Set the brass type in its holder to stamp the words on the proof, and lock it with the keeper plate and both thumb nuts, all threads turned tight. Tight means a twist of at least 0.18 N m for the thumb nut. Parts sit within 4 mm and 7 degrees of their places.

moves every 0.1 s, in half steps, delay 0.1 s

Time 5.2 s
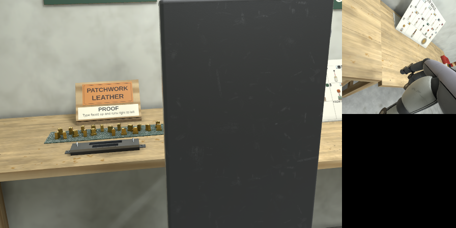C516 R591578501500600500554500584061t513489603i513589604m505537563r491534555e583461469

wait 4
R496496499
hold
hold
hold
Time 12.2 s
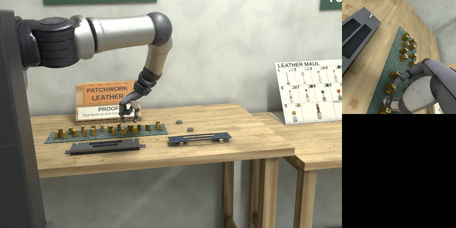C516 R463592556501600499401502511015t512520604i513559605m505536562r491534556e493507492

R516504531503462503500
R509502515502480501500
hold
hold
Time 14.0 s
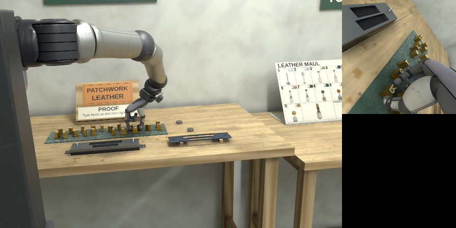C516 R466601562500600500400500491015t512520604i513559605m505536562r491534556e480519504

Rt500504500i500495500
Rt500505500
Rt500505500i500494500
Rt500504500i500494500
Rt500504500i501494500
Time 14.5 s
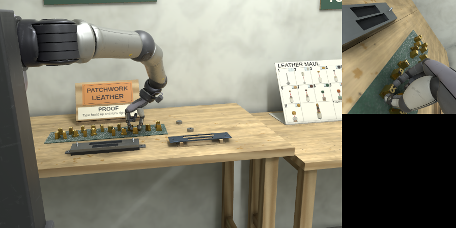C516 R466601562500600500400500490008t513525604i513553606m505536562r491534556e480519504

Rt500504500
Ri501495498r500500499
Rt501508498i501492497m500500498r500500498
Rt501512496i501488496m500500497r500500497
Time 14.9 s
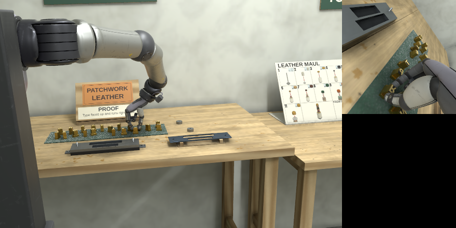C516 R466601562500600500400500490005t513525605i513550606m505536562r491534555e480519504

hold
Rt501513496i502487496m500500497r500500498
R497498497r500500498
Rt501512496m500500497r500500498
hold
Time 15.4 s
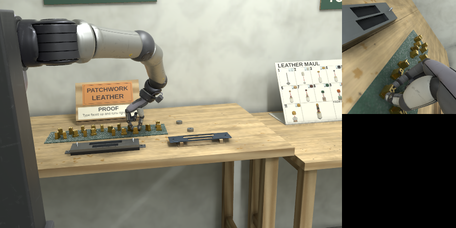C516 R466601562500600500400500490004t513526605i513550606m505537558r491534552e480519504

Rm500500497r500500498
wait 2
Rm500500498r500501498
R500496497
R500482497
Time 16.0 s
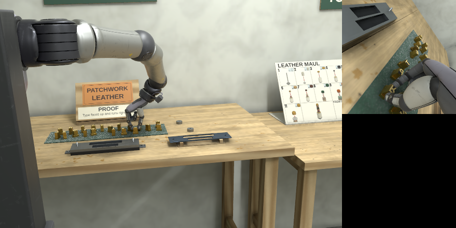C516 R466601562500600500400500490005t513526604i513549606m505537554r491534548e480519504

R498466499m500501499r500501499
R498450499
R495446496501498498500
R489452486500484500500
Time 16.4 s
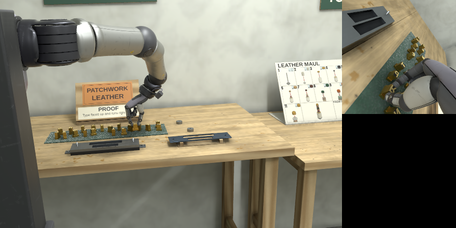C516 R466596562500600500400500490005t513526604i513549606m505538553r491536547e481517503

R478464469500468500500
R462478448500444500500
R448488431500424500500
R439494419500412500500
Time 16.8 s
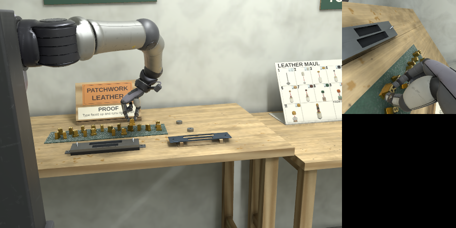C516 R462591557500600500404500471005t513526604i513549606m505538553r491536547e483511502

R436496414500406500500
R436498411498404499500e492482506
R434498413500404500500e487478510
R434498413498404499500e484478510
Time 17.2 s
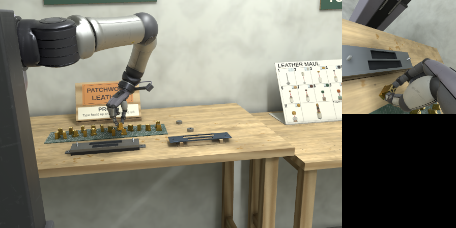C516 R452590543500600500431500428005t513526604i513549606m505538553r491536547e483507502

R434496413500404500500
R436498411497404500500
R436498414499406502500
R446500424500418500500
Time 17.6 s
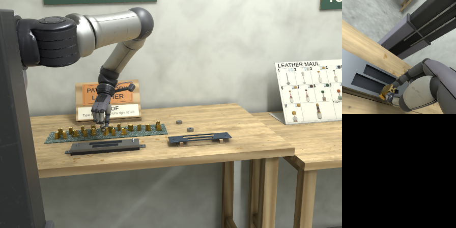C516 R442590529500600500478500402005t513526604i513549606m505538553r491536547e480504504

R457500442500436500500
R474500463500460500500
hold
R494500492
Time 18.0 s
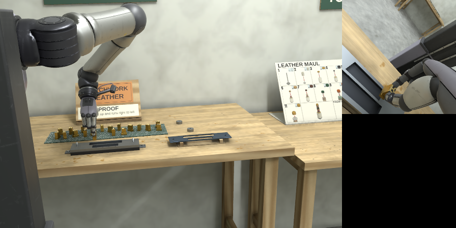C516 R436591520500600500512500401005t513526604i513549606m505538553r491536547e474501508

hold
hold
R498508496505502497500
R499516494511504496500t502513497i502488496r500501500
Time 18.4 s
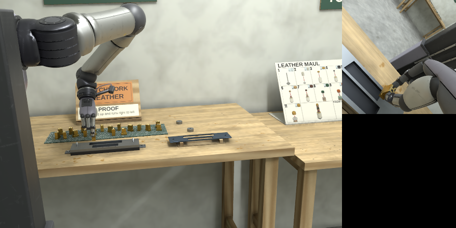C516 R435591520500600500514500401005t513526604i513549606m505538553r491536547e474501508

R501524493515504497500
R499524494514502499500
R499520494510500500500
R498514496
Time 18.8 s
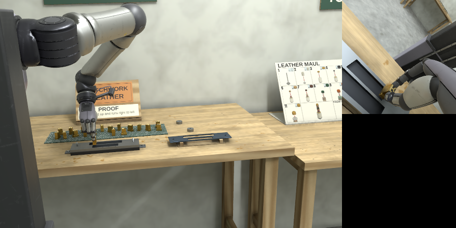C516 R436594519501600507512507401005t513526605i513550606m505538553r491537547e474501508

R497510497
R498508499
R498506496
R499504494e504506498
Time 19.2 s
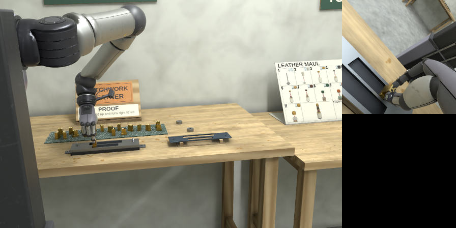C516 R436596519501600509513509401005t513526605i513550606m505538553r491537547e474501508

R500502497496500499500e497512503
R499504502488500498500e491518508
R496504505484500497500
R493506505483500496500
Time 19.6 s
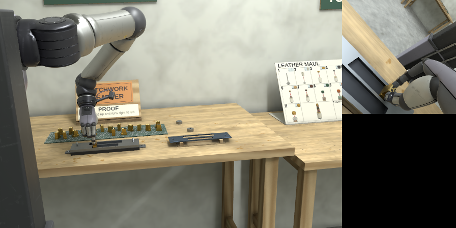C516 R436597519501600505513505401005t513526605i513550606m505538553r491537547e474503508

R492504504
R492502501
hold
R496500499
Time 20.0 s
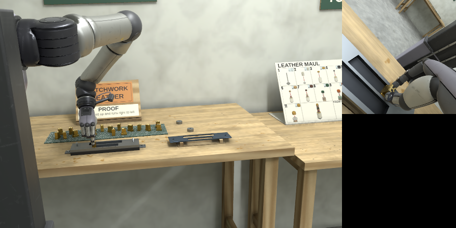C516 R435598520503600499513499401005t513526605i513550606m505538553r491537547e471505510

hold
hold
hold
Rt501506498i501494498
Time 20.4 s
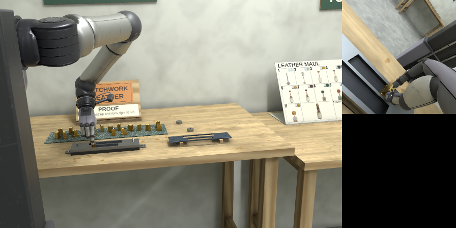C516 R435598520503600499513499401005t513526605i513550606m505538553r491537547e470505511

Rt500499500i500499500
Rt500498500i500501500
Rt500497500i500503500
Rt500497500i499504500
Rt500494499i499508499m500500502r500499502
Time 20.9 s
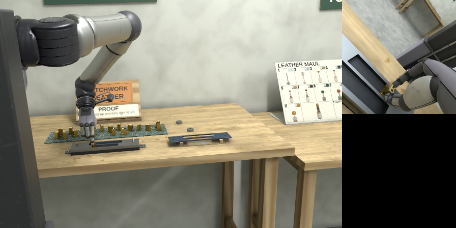C516 R435598520503600499513499401008t513524605i513552606m505538553r491537547e470505511

Ri500507499m500500503r500499504
Rt500497500m500500504r500499504
Ri500501500m500497504r500499504
Rt500501500m500499506r500499504
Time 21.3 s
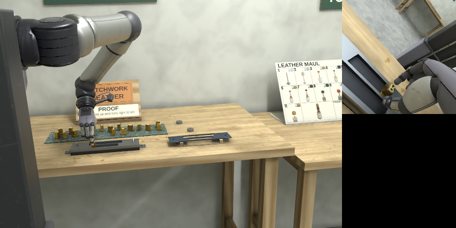C516 R435598520503600499513499401017t513519604i513559605m505538556r491535551e470505511

hold
Rm500500502r500499502
Rm500500502
hold
R498496499
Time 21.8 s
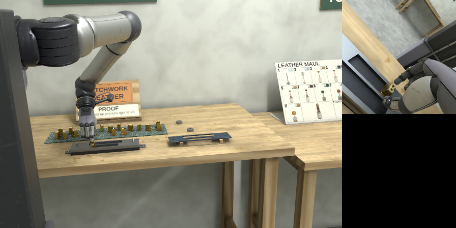C516 R435598520503600499513499401016t513519604i513559605m505536562r492534555e470505511

R498492499
R500484497
R500476497
R498474499
R498478499
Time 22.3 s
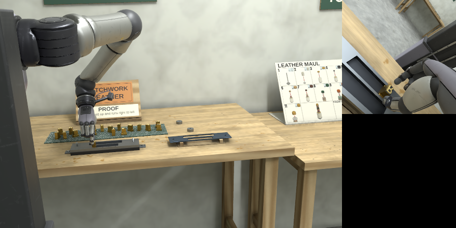C516 R435596520503600499513499401016t513520604i513559605m505536562r492534555e471504510

R495484509499510502500
R492484529499524502500
R486484558500546500500
R479488589502570501500
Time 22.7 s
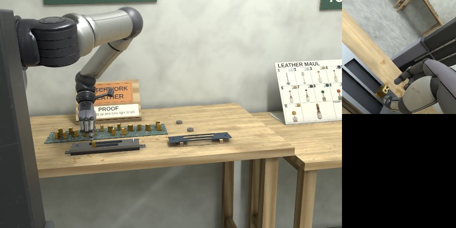C516 R434593521502600499508498400016t513520604i513559605m505536562r492534555e472503510

R474494611502588501500
R470498622503598503500
R470498625503600503500
R469498627504602501500
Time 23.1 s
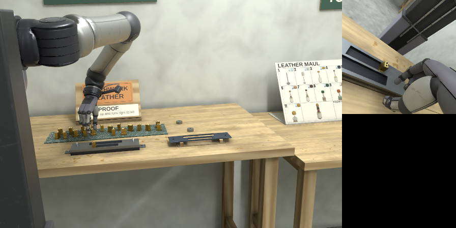C516 R431592537501600498466499406016t513520604i513559605m505536562r492534555e469507511

R472498617504594501500
R477500598503578500500
R483500569502556501500
R490500538
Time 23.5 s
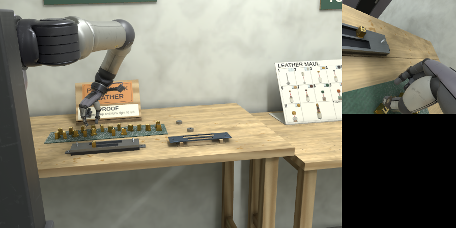C516 R426592556500600499423500436016t513520604i513559605m505536562r492534555e464512514

hold
R497500503503504500500
hold
hold
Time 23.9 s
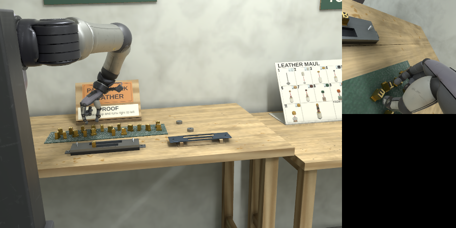C516 R425592561500600499415499447016t513520604i513559605m505536562r492534555e462514514

R500498497
hold
Rt500503500i500497500
R500506497t500504499i501495499m500501499
R498512499500498500500t500502500i500497500m500501500
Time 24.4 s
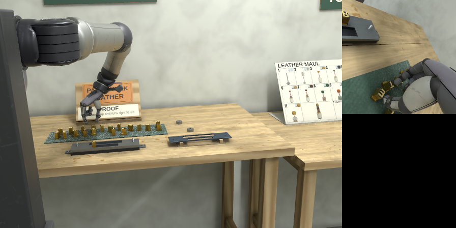C516 R425593561500600500415500447013t513521604i513558605m505536562r492534555e463513514

R497522497t500503500i500497500
R497528497t500500501i499500500
R497530497t500503499i500496499
R498530499t500499500i500501500
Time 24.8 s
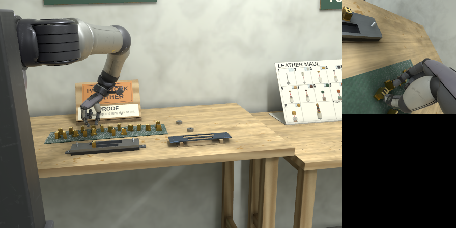C516 R425596561500600500416500446010t513523604i513555605m505537562r492534555e461516515

R498524499
R500518497
R498510499
hold
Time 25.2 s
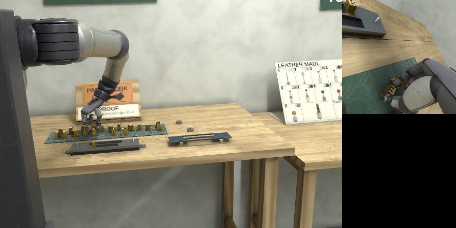C516 R425600561500600500416500446011t513523604i513556605m505537562r492534555e460519515

hold
hold
hold
Rt500504500i500497500
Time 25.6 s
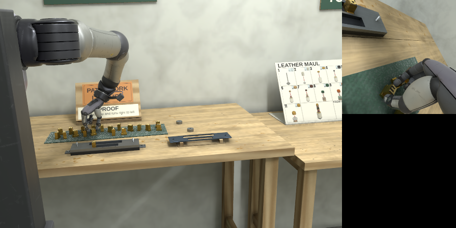C516 R425601561500600500416500446011t513523604i513556605m505537562r492534555e459520515

Ri500496500
Rt500504500i500496500
Rt499504500i500495500
Rt499500500i500499500
Rt500504499i501495499m500500499
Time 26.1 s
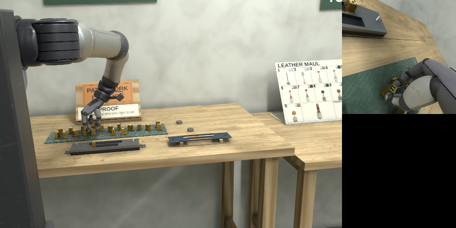C516 R425601561500600500416500446006t513526605i513552606m505537562r492534555e459520515

Rt501509497i501492497m500500497r500500498
Rt502511496i502489496
Rm500500497r500500497
Rt501511497i502489497m500500497
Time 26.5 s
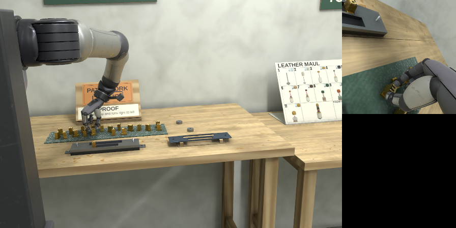C516 R425601561500600500416500446004t513527604i513551605m506537560r492534553e459520515

Rr500500498
Rm500500497r500500498
hold
Rm500500498r500500498
Rm500500498r500501498
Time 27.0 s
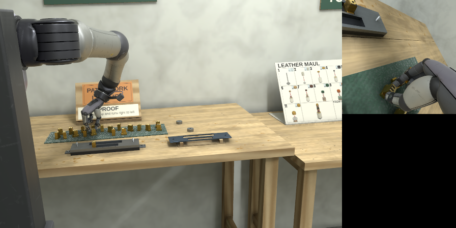C516 R425601561500600500416500446004t513527604i514551606m506537556r492534550e459520515

hold
R500496497m500500498r500501498
R500482497
R500464497
R497450497
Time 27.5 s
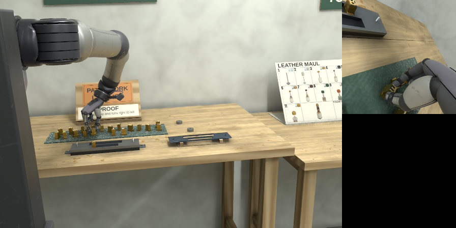C516 R425600561500600500416500446004t513527604i514551606m506537553r492535547e460519515

R498446496500502500500i501489496r500501499e522466495
R502454488500514500500e540466486
R505466478500528500500e559464476
R512478463500552500500
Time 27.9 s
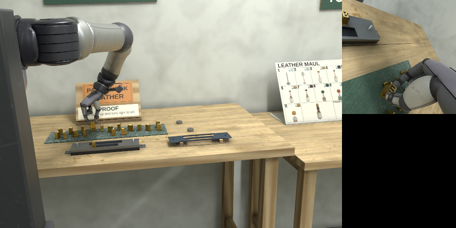C516 R425592560500600500414500449004t513527604i513551605m506537553r491536546e463514514

R518488450500570500500
R519494438500582500500
R519496436500588500500
R518496434499590502500
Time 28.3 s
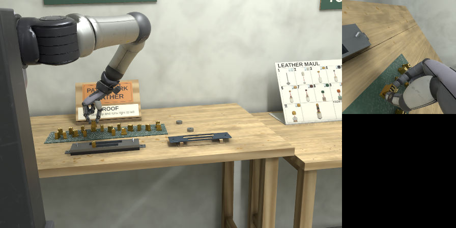C516 R429591553501600500401501484004t513527604i513550605m506537553r492536546e477507506

R516496433500590503500
R515496435500590503500
R513498433500588503500
R515498435500588503500
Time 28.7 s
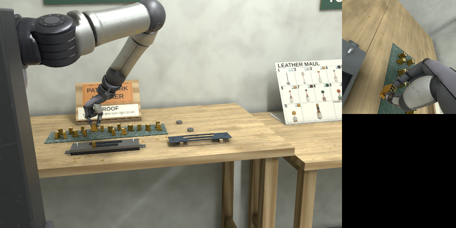C516 R432591543500600500406500534004t513527604i513550605m506537553r491536546e488498495

R518498437499590502500
R522496438500592500500e441416512
R527496439498592499500
R528498438500592497500
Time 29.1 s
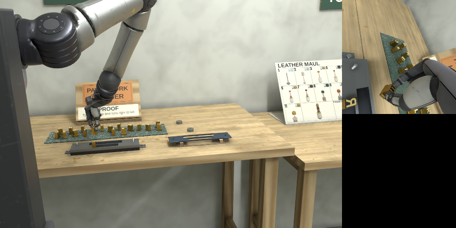C516 R434590532499600500433499574004t513527604i513550605m506537553r492536546e483484495

R527498439500588497500
R523502447500576497500
R517504457500560497500
R510504475500538497500
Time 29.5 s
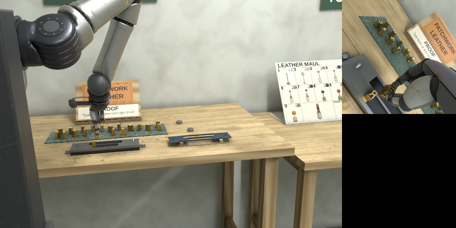C516 R438590523499600500474500597004t513527604i513550605m506537553r492536546e477479497

hold
R499500494
hold
hold
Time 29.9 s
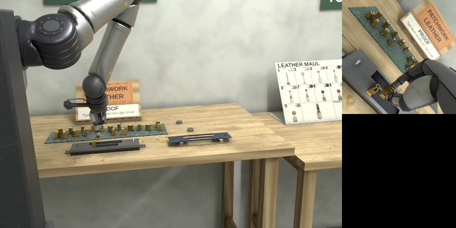C516 R439591521500600500486500599004t513527604i513550605m506537553r492536546e476480499

Rt502512496
R498502499506500502500
R498512496515502504500
R499520492521502506500
R499526492521502506500
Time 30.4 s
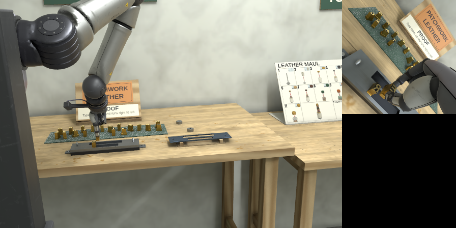C516 R439591521499600502487497599004t514527604i513551605m506537553r492536546e477482499

R501522493515502504500
R498518496
R497512497
R497508497
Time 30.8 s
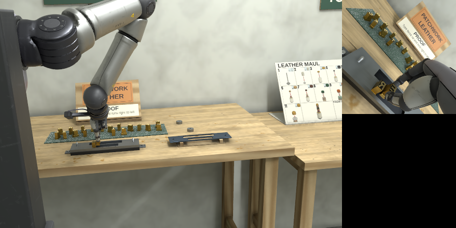C516 R440595520497599512488488599004t514527604i513551605m506537553r492536546e482490499

R500506497
R499504494
R500504497498500499500
R497504500491500498500
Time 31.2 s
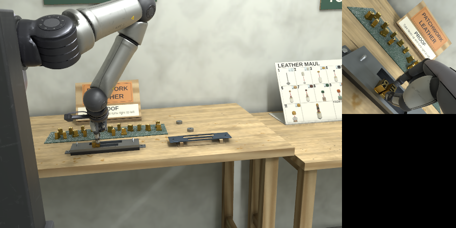C516 R439597520497599512488488599004t514527604i513551605m506537553r491536546e482492500

R497504503487500497500t501510497
R495504506484500497500
R493504505486500499500
R490504502
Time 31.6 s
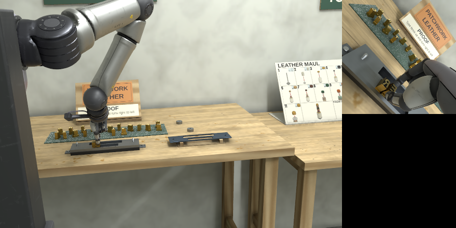C516 R439598520498600506488493599004t514527604i513551605m506537553r492536546e480490501

hold
hold
R496500499498500499500
hold
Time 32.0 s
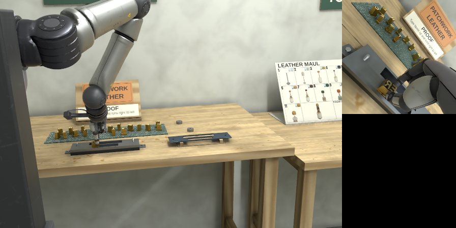C516 R438598520498600502488497599004t513527604i513551605m506537553r492536546e478490502

hold
hold
Rt501508498i501491497
Rt500503499i500497499
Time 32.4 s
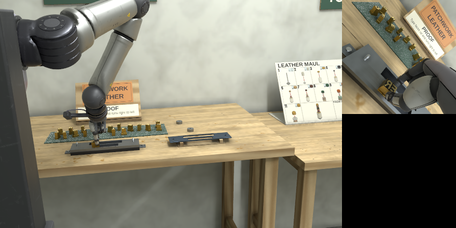C516 R438598520498600502488498599004t513527604i513551605m506537553r491536546e477489502

Rt500499500i500501500
Rt500498500i500502500
Rt501497500i500503500
Rt501496500i500504500
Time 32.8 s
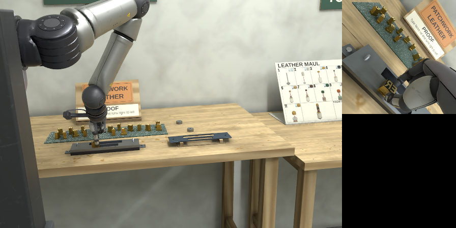C516 R438598520498600502488498599007t513525604i513553606m506537553r492536546e477489502

Rt500495500i500506500m500501503r500499504
Rm500500505r500499505
Rm500500505r500500505
Rm500500505r500499505
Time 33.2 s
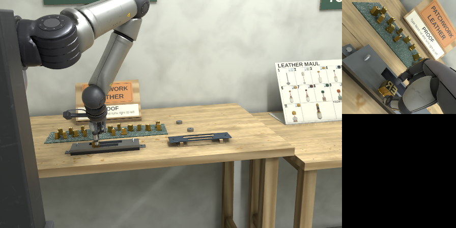C516 R438598520498600502488498599015t513520604i513559606m506537557r492535550e477489502

Rm500499504r500499504
Rm500499503
hold
Rr500500501
hold
R498496499m499500501
R498490499
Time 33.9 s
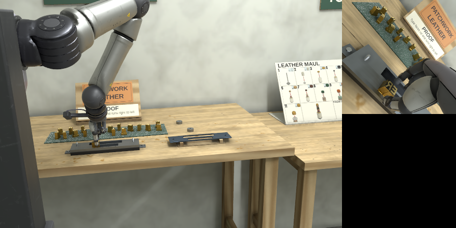C516 R438598520498600502488498599015t513520604i513560606m506536562r492534555e477489502

R498480499e509484486
R498472499e510476482
R498474499e505478484
R499482502500502500500e499482492
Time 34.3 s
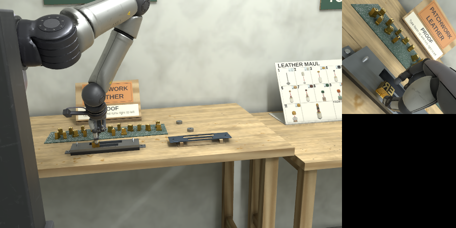C516 R438596520498600502488498599015t513520604i513560606m505536562r492534556e478487501

R496484512500514500500
R491484524500530500500
R485486544500552500500
R481492562498572499500
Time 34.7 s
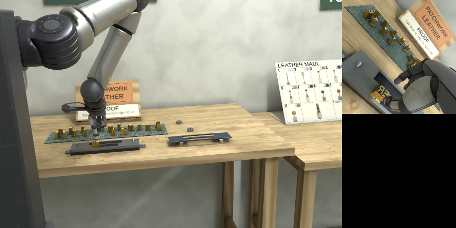C516 R438593522498600502494498600015t513520604i513560606m505536562r492534556e477485500

R476496576498584499500
R473498584498590499500e425514547
R469498591498592499500e425520544
R469498598498592499500e425528542
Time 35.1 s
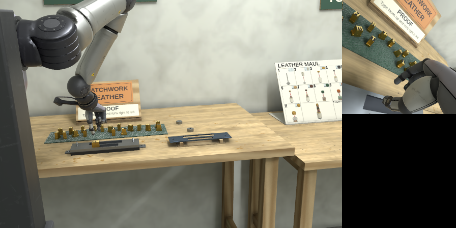C516 R435592533500600502535498594015t513520604i513560606m505536562r492534556e466485507

R465498609498590499500e424534539
R461498618499586502500
R458498624499576502500
R458498624499562502500
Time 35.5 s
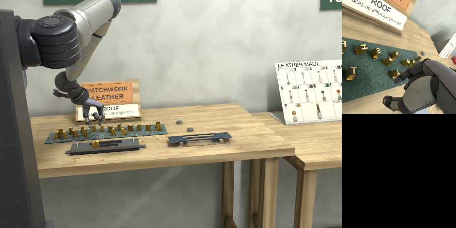C516 R430592551501600501576498565015t513520604i513560606m505536562r492534556e454490514

R464500607499544502500
R472500585500528503500
R483500553502516501500
hold
